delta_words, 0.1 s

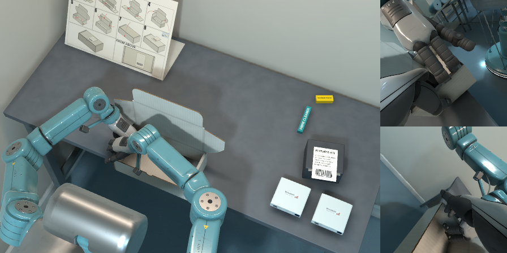R -212 1574 854, 16 98 10, -89 10 45, 0, tips 64 96 80, 23 81 105, 5 83 110. L -234 1620 923, -7 100 6, -91 -9 41, 4, tips 16 -38 123, 22 -57 124, 5 -58 122. Base. Camera 2454, -1 85 52, 100 1 0

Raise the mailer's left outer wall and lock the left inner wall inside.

R right 6 down 14 near 2 tipnear 3 tipright 4t500500499i500501500m502503508 L down 2 tipaway 0 close 4t500499500i500501500m500501500 B500500500
